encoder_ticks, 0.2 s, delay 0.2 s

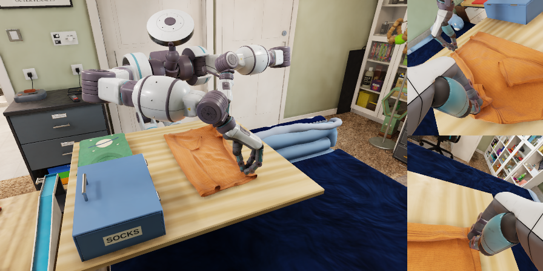R joints -41 146 76 75 109 -51 -13, 927 -105 907, -1 -3 -100, 64 76 -3, 0, tips 20 52 153, 30 65 155, 6 64 154. L joints 136 48 -86 131 75 -72 65, 598 20 948, -10 -8 -99, -90 43 5, 0, tips 19 -52 154, 29 -61 154, 6 -64 155. Torso joints 268. Base. Camera 1467 -595 1407, -76 46 -46, 53 85 -2
1584,3705,2912,2907,3287,1463,1895,0,20,52,153,30,65,155,6,64,154,3599,2589,1068,3541,2902,1228,2782,0,19,-52,154,29,-61,154,6,-64,155,268,0,0,2048

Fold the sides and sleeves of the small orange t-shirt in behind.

1587,3704,2910,2913,3282,1467,1902,8,21,40,153,31,75,155,6,74,155,3599,2589,1068,3541,2902,1228,2782,0,25,-83,141,28,-42,146,7,-54,149,268,0,0,2048
